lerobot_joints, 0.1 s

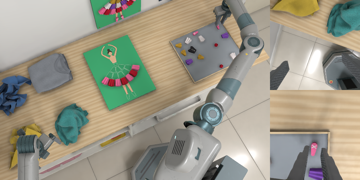R joints 103 93 -110 54 -86 83 -3, 319 -908 850, 0 0 -100, -59 -81 0, 28. L joints 122 52 -104 102 -68 98 -130, 561 322 1104, 0 0 -100, 0 -100 0, 128. Torso joints 642. Base. Camera 118 228 2479, 21 -27 -94, -81 -59 -1
{"right_j1.pos": 102.7, "right_j2.pos": 93.3, "right_j3.pos": -110.5, "right_j4.pos": 54.1, "right_j5.pos": -86.0, "right_j6.pos": 83.0, "right_j7.pos": -2.9, "right_grip.pos": 22, "left_j1.pos": 122.3, "left_j2.pos": 51.8, "left_j3.pos": -103.6, "left_j4.pos": 102.2, "left_j5.pos": -68.2, "left_j6.pos": 97.8, "left_j7.pos": -130.4, "left_grip.pos": 100, "t1.pos": 642.4, "forward.pos": 0.0, "left.pos": 0.0, "turn_left.pos": 0.0}

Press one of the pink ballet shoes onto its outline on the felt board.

{"right_j1.pos": 102.6, "right_j2.pos": 93.4, "right_j3.pos": -110.5, "right_j4.pos": 54.6, "right_j5.pos": -86.0, "right_j6.pos": 82.9, "right_j7.pos": -2.5, "right_grip.pos": 22, "left_j1.pos": 122.3, "left_j2.pos": 51.8, "left_j3.pos": -103.6, "left_j4.pos": 102.2, "left_j5.pos": -68.2, "left_j6.pos": 97.8, "left_j7.pos": -130.4, "left_grip.pos": 100, "t1.pos": 642.4, "forward.pos": 0.0, "left.pos": 0.0, "turn_left.pos": 0.0}
